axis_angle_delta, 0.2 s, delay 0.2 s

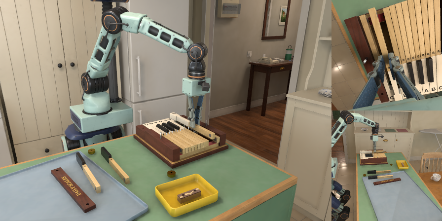R 513 243 92, -1 0 -100, -1 -100 0, 12. Base. Camera 1254 -379 472, -79 52 -32, 55 84 0

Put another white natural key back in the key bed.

position: 0.0 0.0 -1.1; gripper: 0.0
base: 0.0 0.0 0.0
